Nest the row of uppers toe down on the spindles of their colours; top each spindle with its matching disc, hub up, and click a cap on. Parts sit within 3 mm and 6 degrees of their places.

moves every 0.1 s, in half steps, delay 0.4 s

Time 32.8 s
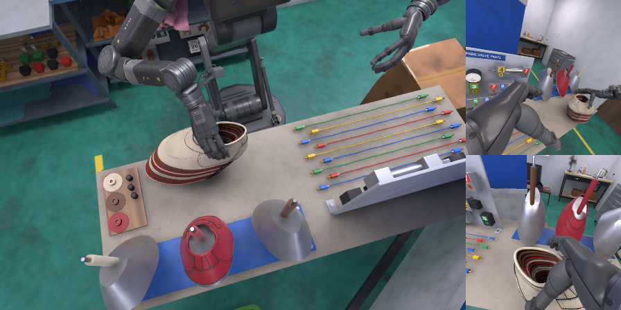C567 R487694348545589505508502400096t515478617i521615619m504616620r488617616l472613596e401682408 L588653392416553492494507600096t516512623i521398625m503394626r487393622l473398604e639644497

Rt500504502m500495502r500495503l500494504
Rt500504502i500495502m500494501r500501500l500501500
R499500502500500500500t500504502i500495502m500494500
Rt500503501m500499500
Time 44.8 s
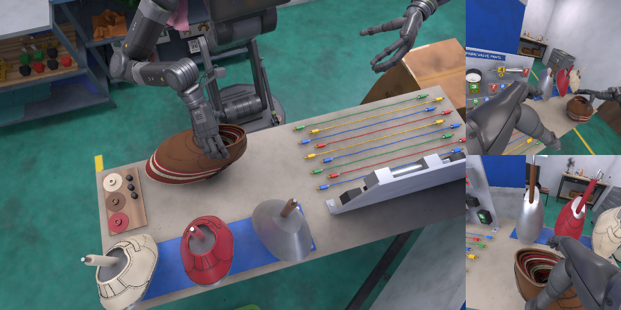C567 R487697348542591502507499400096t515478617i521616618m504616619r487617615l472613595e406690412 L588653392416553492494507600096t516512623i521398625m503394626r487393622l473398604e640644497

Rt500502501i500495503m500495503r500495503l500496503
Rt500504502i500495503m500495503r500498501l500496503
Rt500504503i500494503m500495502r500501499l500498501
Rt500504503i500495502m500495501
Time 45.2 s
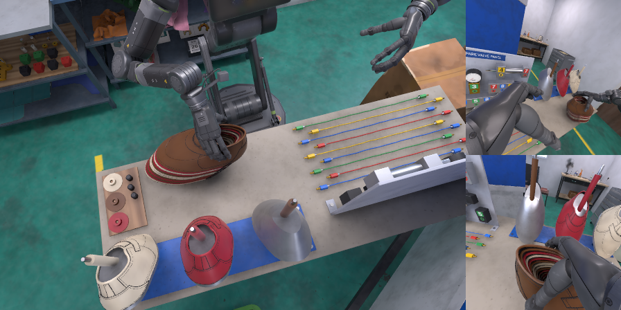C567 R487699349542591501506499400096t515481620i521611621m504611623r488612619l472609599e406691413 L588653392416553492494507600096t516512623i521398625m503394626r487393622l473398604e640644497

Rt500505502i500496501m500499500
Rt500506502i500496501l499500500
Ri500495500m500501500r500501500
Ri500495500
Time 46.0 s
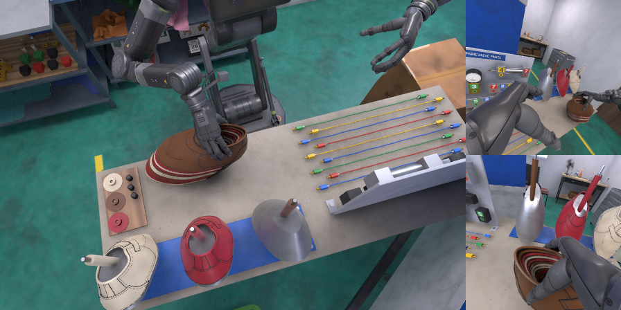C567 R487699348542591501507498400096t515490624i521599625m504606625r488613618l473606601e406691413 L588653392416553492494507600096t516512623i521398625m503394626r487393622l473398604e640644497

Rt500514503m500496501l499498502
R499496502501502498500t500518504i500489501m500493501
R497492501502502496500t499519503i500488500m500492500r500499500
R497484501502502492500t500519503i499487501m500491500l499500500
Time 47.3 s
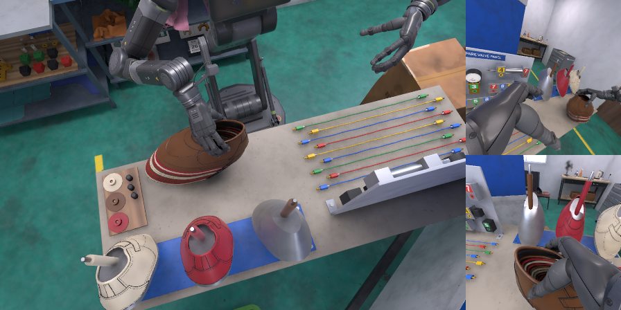C567 R486689348555584502506499400088t515496625i521597625m504602625r488609619l473604602e403689414 L588653392416553492494507600096t516512623i521398625m503394626r487393622l473398604e640644497

R483478498500500487500
hold
R500496500
R500498500
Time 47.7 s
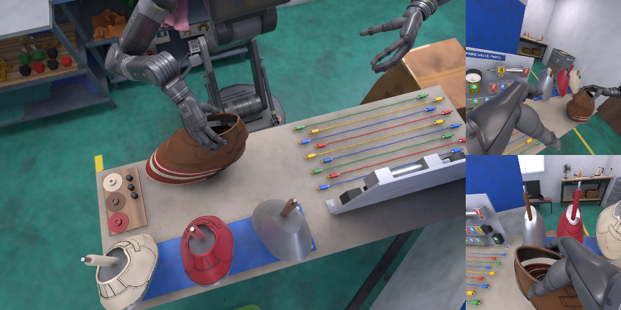C567 R483679348568574503506499400085t515498626i521595625m504600626r488609619l472604602e400688417 L588653392416553492494507600096t516512623i521398625m503394626r487393622l473398604e639644497

hold
R487488496501502494500t501518501i499487501m500494500l500501499
R465466489501506480500m500494500
R442442482502512465500t502518501m500494500
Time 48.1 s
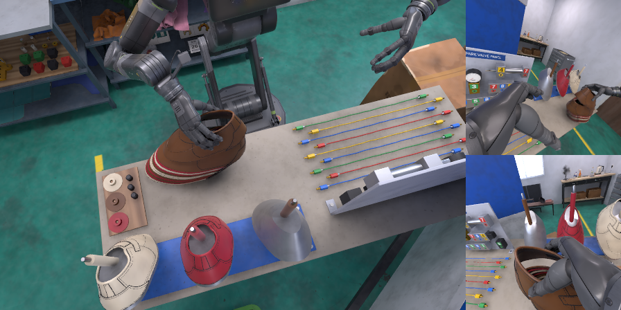C567 R481677348571571503506498400082t515499626i521593626m504599626r488609619l472604602e400688418 L588653392416553492494507600096t516512623i521398625m503394626r487393622l473398604e639644497

R428426478501518453500i500487500m500494500l500502499
R434422472500520455500i500487500
R458426463502522465500i500487500
R495426448507524477500t501518500m501495500l500499500
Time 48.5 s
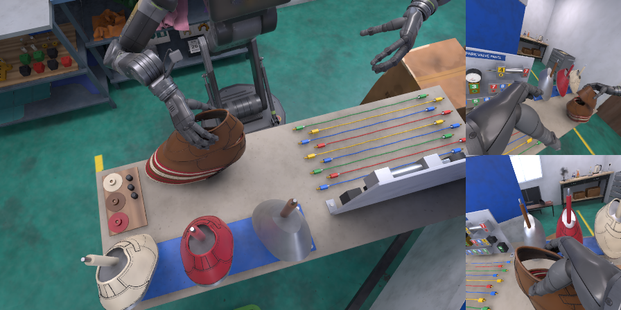C567 R476671347579562500502499400079t515501626i521592626m504597626r488609619l472605602e399689422 L588653392416553492494507600096t516512623i521398625m503394626r487393622l473398604e640644497

R528422431513528487500e511460405
R553422421521532495500e519438376
R569430420521536502500t501517500i499486500m500494500l500501500e538428365
R577440422522538504500e566428363
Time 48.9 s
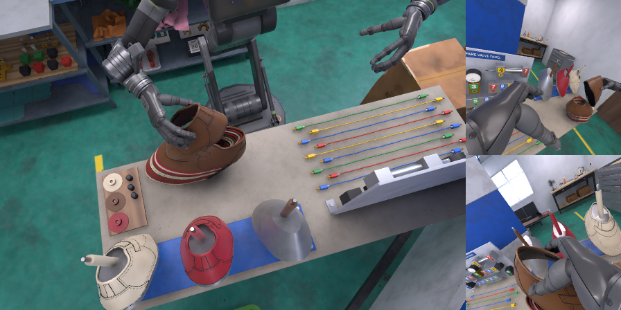C567 R467655339591540489487502401076t515502626i521591626m504595626r488609619l472606601e401690420 L588653393416553492494507600096t516512623i521398625m503394626r487393622l473398604e639644497

R591448420521546506500e603432364
R606456417519552507500t502517500i500486500l500498501
R621468415513556506500
R629486417506558505500
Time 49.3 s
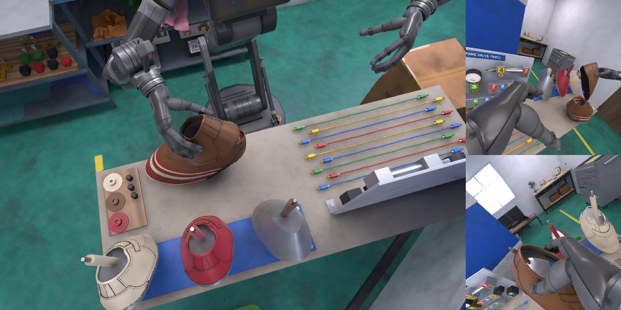C567 R479642323587542474465516408073t515504626i520590626m504594626r488609619l472607601e408677395 L588653392416553492494507600096t516512623i521398625m503394626r487393622l473398604e639644497

R629508421499558506500
R621526426493556510500t502517499i500486499m500495499l500502499e654462469
R602548434488550514500e631472487
R583568441488546519500e617482502
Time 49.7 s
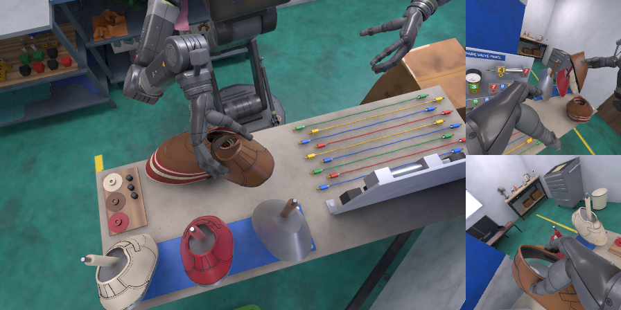C567 R500636305572548450434523428071t515505626i521589626m504593626r488609619l472605602e436666374 L588654392416553492494507600096t516512623i521398625m503394626r487393622l473398604e639644497

R557594452490542520500t502519499i500485500m499495500l500498501e601498512
R541610462490538520500e590506520
R523610476491530518500t502520498i500485499m499494500e569514523
R511596487493522514500m500495500l500501499
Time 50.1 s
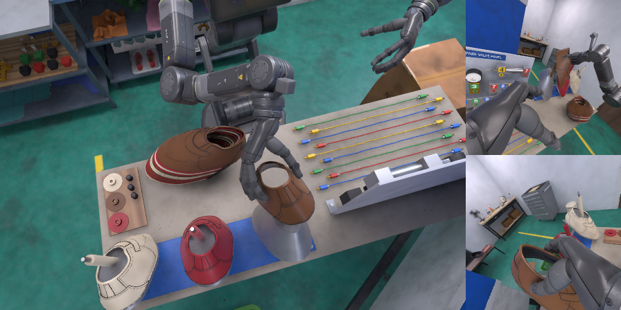C567 R521644290545550426412513454069t515505625i521587625m504591625r488609619l472607601e463660370 L588654392416553492495507600096t516512623i521398625m503394626r487393622l473398604e640644497

R503580495496512507500
R500566496t502521498i499483499m500493500
R498552495
R499548497t501522497i500482498m500492499
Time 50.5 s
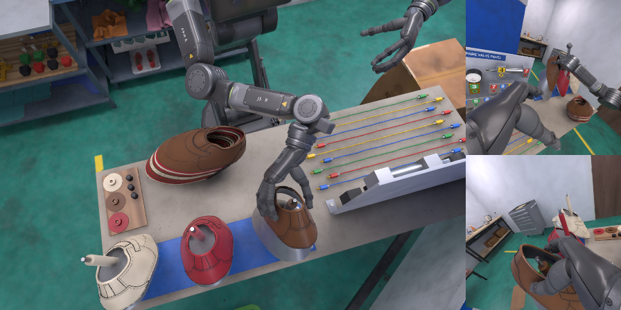C567 R526664284522549416403499474066t515507625i521586625m504590626r488609619l472605602e477661374 L588654392416553492494507600096t516512623i521398625m503394626r487393622l473398604e640644497

R499544497
R499548497
R500544496i499484499m500494500
R500544496
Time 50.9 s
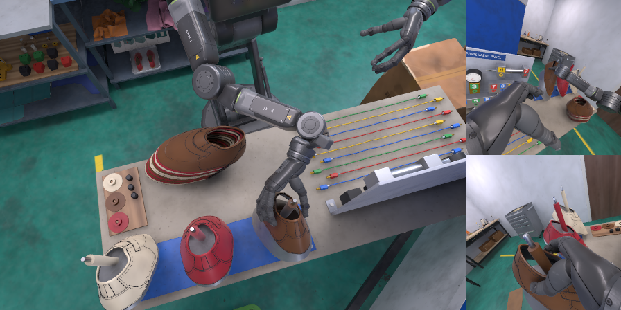C567 R526675282520548415403498476065t517507625i521585626m504588626r488609619l472606601e480665376 L588653392416553492494507600096t516512623i521398625m503394626r487393622l473398604e640644497

R500536496
R497538496t498526498m499490500
R496528494
R494530495t498521499i499484499m499490500
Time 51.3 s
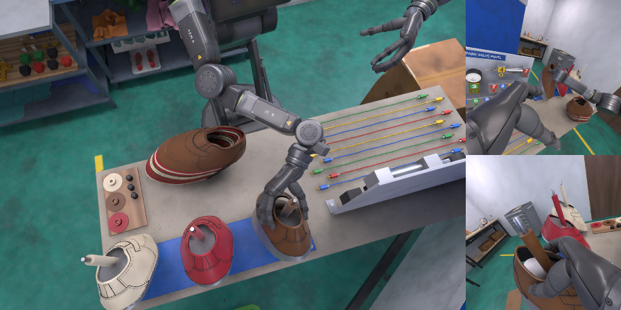C567 R527682282520548415403498476072t518503624i522588626m505592625r488609619l472606601e481667377 L588654392416553492494507600096t516512623i521398625m503394626r487393622l473398604e639644497

R496524496t499508500i500494500m500496500
Rt500501500i500499500m500499500r500501500
R494514495t499500500i500499500m500499500r500502499l500502499
Rt499500500i499499501m499499501r500503498l500503498
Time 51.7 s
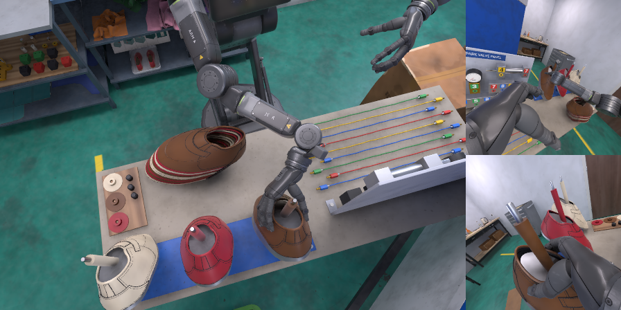C567 R527686281521548415403498475078t518500624i522591625m505595625r488609619l472606601e482668378 L588653393416553492494507600096t516512623i521398625m503394626r487393622l473398604e639644496

Rt499501500i499500501m499500501r500503498l500503498
Rt498498500i499503501m499503501r500506496l500505496
R496500500500502500500t497493499i499508500m499510499r500512492l499510492
Rt496488497i499515496m499517495r500515489l499512489
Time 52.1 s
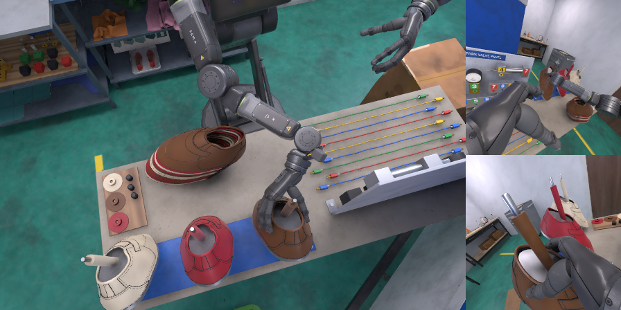C567 R527689281521548415403498475086t519495624i523594625m506598625r488611618l472607600e483668379 L588654392416553492494507600096t516512623i521398625m503394626r487393622l473398604e640644496

Rt496484493i499517493m499516492r500512491l498512488
Rt498486492i500513493m500512492r500508494
Rt500494496i500507496m500504497
Rt501500499i500502498m500499500
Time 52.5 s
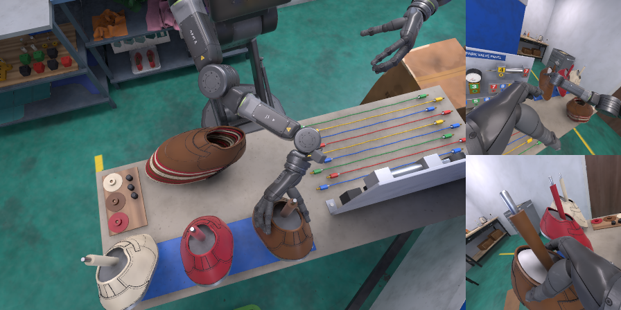C567 R527689281520549415403498476096t517490623i522601626m505605626r487620613l471615594e483668379 L588654392416553492494507600096t516512623i521398625m503394626r487393622l473398604e640644496

R495496511509498500500t501502501
R491492522527494500500t502501501m500498501l500499501e474500489
R480488537546486498500l501498502e453502483
R468484551563476495500r500499501l501498503e436504481
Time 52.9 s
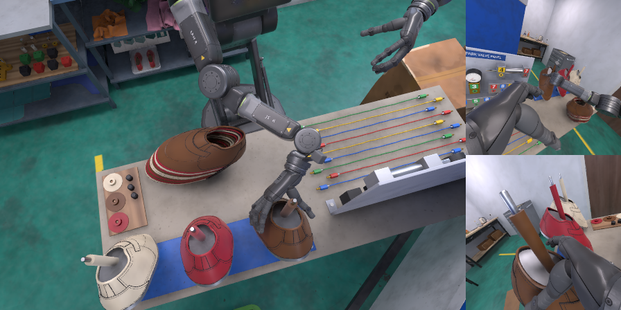C567 R527689280520549415403498476096t515476617i521616618m504618618r487630605l470625584e483668379 L588654392416553492494507600096t516512623i521398625m503394626r487393622l473398604e639644497

R455486563569464492500r500497502l501497503e419512484
R446488569564450487500r500496504l501497504e403520488
R436492575555438483500r500495504l501497504e388528500
R427494584544430479500r500495504l501497504e377536515
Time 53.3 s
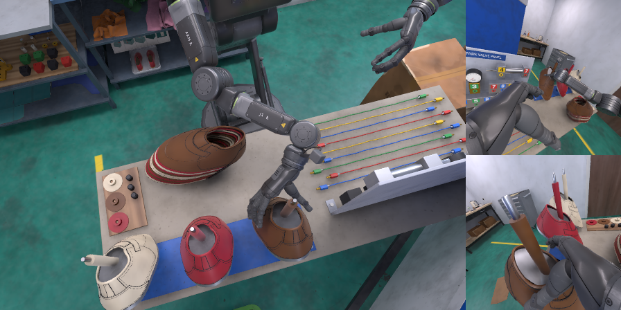C567 R524688288527569433405507469096t517477618i521615618m504616619r487630605l470623586e475669376 L588653392416553492494507600096t516512623i521398625m503394626r487393622l473398604e639644497

R422494593528424480500r500495504l501496504e367542530
R415494603513420482500r500496503l501496504e357544545
R413496611496418489500r500496503l500496503e352538560
R413496617479420498500t499500499r500496503
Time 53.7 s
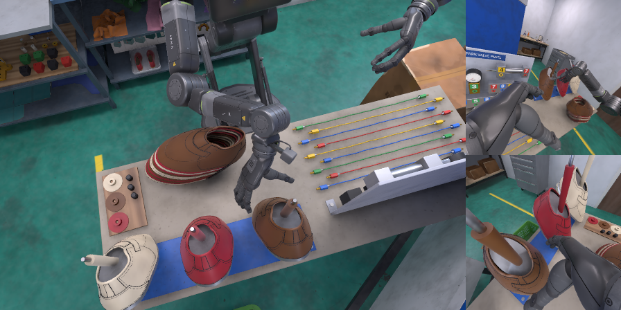C567 R515687302549583473421529446096t517477618i521616618m504616619r487626609l471620590e460672375 L588653392416553492494507600096t516512623i521398625m503394626r487393622l473398604e639644497

R419496618464426509500t498500499r500496503
R425498615455434518500t498500500
R439498599454446524500t500499500
R455500578461458525500t500500501l500500501
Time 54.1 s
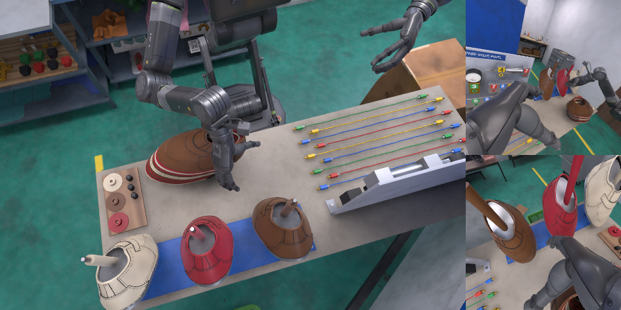C567 R498686326561579509467536413096t517478618i521616618m504616619r488620613l472613595e425682387 L588654392416553492494507600096t516512623i521398625m503394626r487393622l473398604e640644497

R472500551473472518500t500500499
R488500525487486509500t499500500
hold
R499500497
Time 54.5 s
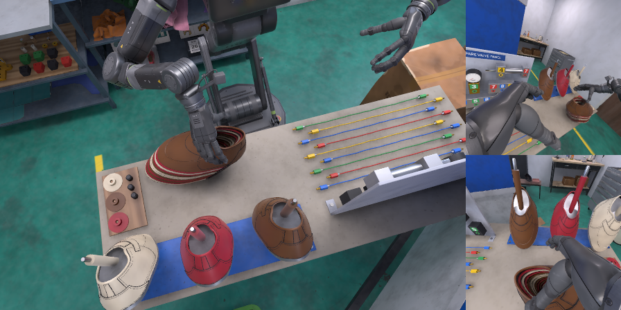C567 R486686344547588506498508400096t515477617i521616618m504616619r488617615l472613595e406680400 L588653392416553492494507600096t516512623i521398625m503394626r487393622l473398604e639644497

hold
R501504498t501500500l500501499
R504526500
R509552500
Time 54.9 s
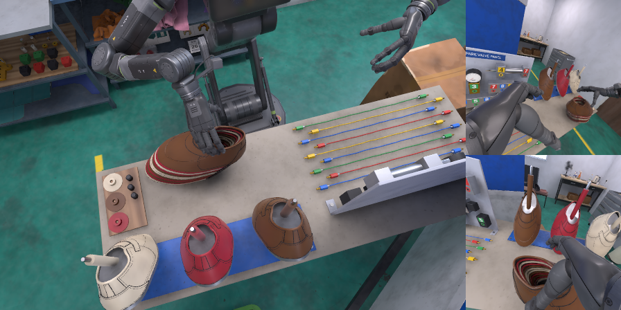C567 R483687348541591501506499400096t514477618i521616618m504616619r488617615l472613596e398677406 L588653392416553492494507600096t516512623i521398625m503394626r487393622l473398604e640644497

R511564501
R512560499
R509548500
R506532501t500503501i500499501m500498502r500497502l500498502
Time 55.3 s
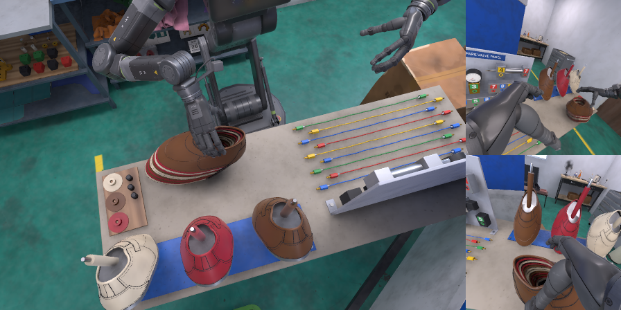C567 R484692348541591502506499400096t515478618i521616618m504616619r488617615l472614595e398679408 L588653392416553492494507600096t516512623i521398625m503394626r487393622l473398604e640644497

R504516502t500505503i500496503m500495503r500495503l500496504
Rm500495503r500495503
Ri500495503m500494503r500495503l500496503
Rt500505502i500494503m500495503r500496503l500496503
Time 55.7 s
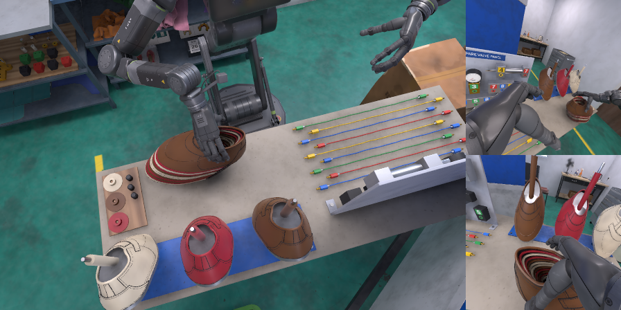C567 R486701348541591502506499400096t515478618i521615618m504616620r488617616l472614595e400683411 L588653392416553492494507600096t516512623i521398625m503394626r487393622l473398604e640644497

Rt500506503i500494503m500495503r499500500l500496503
Rm500495501r500501499l500501499
Rt500504502i500496502m500495501
Rt500505501m500499500
